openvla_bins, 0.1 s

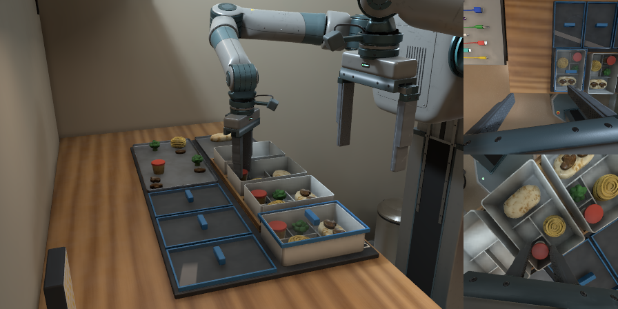R 30 43 1284, 1 94 35, -47 32 -83, 44. L 241 -7 810, 2 93 36, -44 -31 84, 128. Base. Camera 1399, -2 -93 -35

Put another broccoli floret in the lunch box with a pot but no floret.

127 121 126 128 129 128 88 128 128 128 128 128 128 255 128 128 128
